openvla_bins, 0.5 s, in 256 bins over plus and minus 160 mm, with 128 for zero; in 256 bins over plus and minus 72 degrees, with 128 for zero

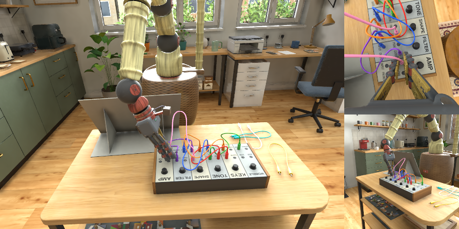R -10 146 732, 46 80 39, -10 48 -87, 11. Base. Camera 576, -4 -88 -48

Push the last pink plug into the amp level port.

126 132 130 127 133 120 2 128 128 128
